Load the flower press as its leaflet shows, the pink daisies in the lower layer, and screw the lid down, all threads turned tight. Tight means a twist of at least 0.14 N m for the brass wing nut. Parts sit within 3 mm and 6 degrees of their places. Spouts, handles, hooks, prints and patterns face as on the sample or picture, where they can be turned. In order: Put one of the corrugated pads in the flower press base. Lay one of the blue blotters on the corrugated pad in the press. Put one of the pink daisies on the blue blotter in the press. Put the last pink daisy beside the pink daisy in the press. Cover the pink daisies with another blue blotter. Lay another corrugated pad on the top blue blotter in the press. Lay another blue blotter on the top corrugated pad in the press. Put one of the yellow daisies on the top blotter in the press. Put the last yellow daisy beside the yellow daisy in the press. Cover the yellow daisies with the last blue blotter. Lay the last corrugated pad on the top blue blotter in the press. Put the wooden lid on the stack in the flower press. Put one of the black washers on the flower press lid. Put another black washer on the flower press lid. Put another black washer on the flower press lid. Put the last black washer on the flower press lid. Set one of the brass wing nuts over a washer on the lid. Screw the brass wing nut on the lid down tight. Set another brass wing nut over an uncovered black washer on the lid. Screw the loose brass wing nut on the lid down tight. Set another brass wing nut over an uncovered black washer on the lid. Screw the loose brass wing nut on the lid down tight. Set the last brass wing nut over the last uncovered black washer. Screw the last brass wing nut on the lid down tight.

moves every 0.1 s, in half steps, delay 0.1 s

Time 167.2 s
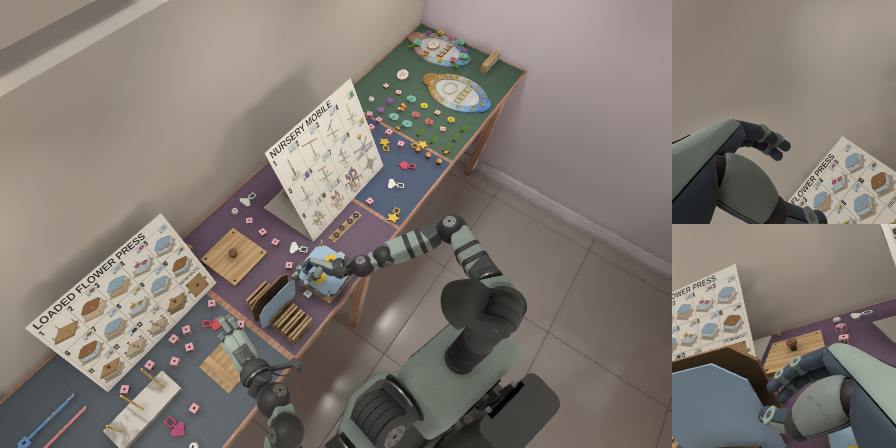C558 R482823402426535442439501579012t512527604i520552605m505551605r492534556e597785428 L448756334456571554547570446063t512499605i520423605m505423606r492466555e478777243

hold
hold
hold
R496502495501500504500
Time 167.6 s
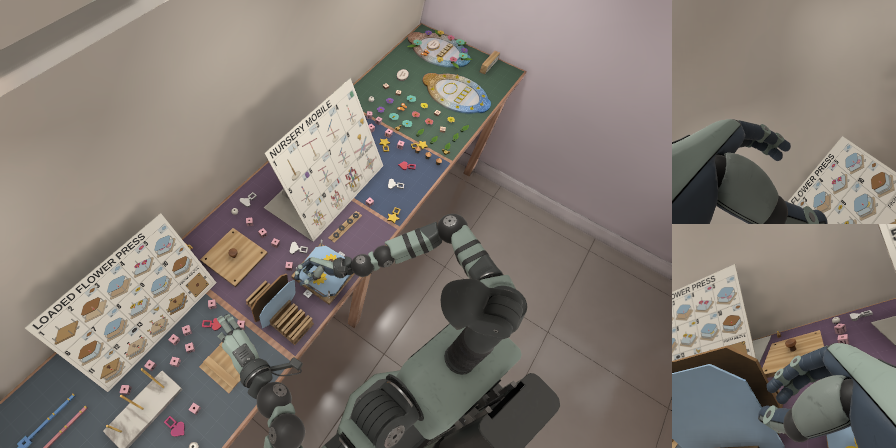C558 R483823403426535442439501579012t512527604i520552605m505551605r492534556e597785428 L448756334456571554547570446063t512499605i520423605m505423606r492466555e478777243

R488506489504500505500
R484510482
R486508479501500502500
R489504484
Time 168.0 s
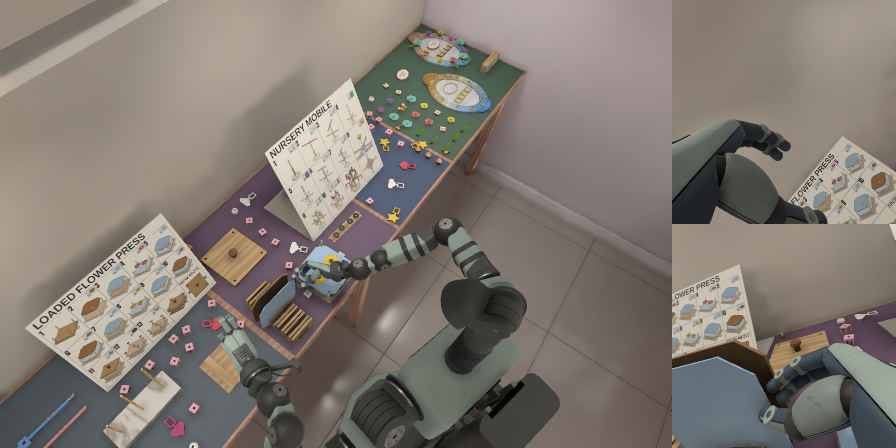C558 R480824400425534443439498579012t512527604i520552605m505551605r492534556e595787427 L448756334456571554547570446063t512499605i520423605m505423606r492466555e478777243

R495502489
hold
hold
R502498499
hold
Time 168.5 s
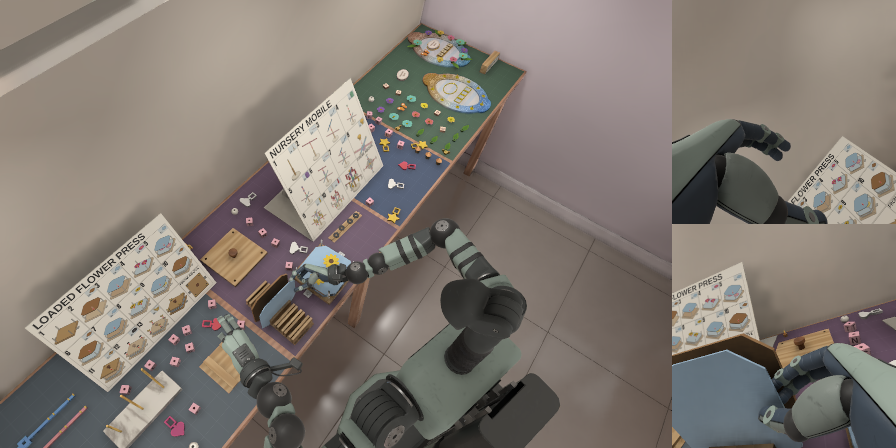C558 R478825398425534443439498579012t512527604i520552605m505551605r492534556e592788426 L448756334456571554547570446063t512499605i520423605m505423606r492466555e478777243

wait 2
Rt500504500i500497500m500497500
Rt500505500i500496500m500496500
Rt500505500i500495500m500496500
Rt500505500i500495500m500496500
Rt500505500i500495500m500496500
